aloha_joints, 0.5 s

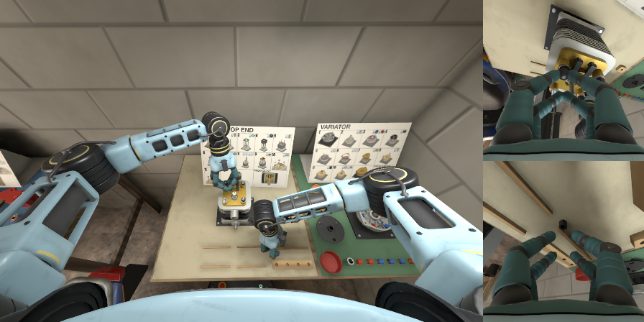R joints 65 27 -116 108 -114 80 -54, 256 -129 848, -20 -28 -94, 82 -58 0, 21, tips 18 -19 131, 19 19 131, -19 18 131, -19 -19 131. L joints 73 25 -84 88 -86 93 -9, 417 53 1024, -33 -9 -94, 33 -94 -2, 7, tips 18 12 130, 19 -12 131, -19 -6 128, -19 6 128. Torso joints 833. Base. Head 0 52. Camera 130 0 1526, 62 0 -79, 0 -100 0
[1.275, 0.441, -1.459, 1.531, -1.496, 1.618, -0.149, 0.07, 0.018, 0.012, 0.130, 0.019, -0.012, 0.131, -0.019, -0.006, 0.128, -0.019, 0.006, 0.128, 1.130, 0.465, -2.026, 1.880, -1.984, 1.405, -0.937, 0.19, 0.018, -0.019, 0.131, 0.019, 0.019, 0.131, -0.019, 0.018, 0.131, -0.019, -0.019, 0.131, 0.833, 0.000, 0.000, 0.000, -0.001, 0.901]

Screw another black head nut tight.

[1.297, 0.384, -1.484, 1.484, -1.510, 1.697, -0.428, 0.09, 0.019, 0.015, 0.130, 0.019, -0.014, 0.131, -0.019, -0.008, 0.128, -0.019, 0.008, 0.128, 1.130, 0.465, -2.026, 1.881, -1.984, 1.405, -0.935, 0.19, 0.018, -0.019, 0.131, 0.019, 0.019, 0.131, -0.019, 0.018, 0.131, -0.019, -0.018, 0.131, 0.833, 0.000, 0.000, 0.000, -0.001, 0.901]
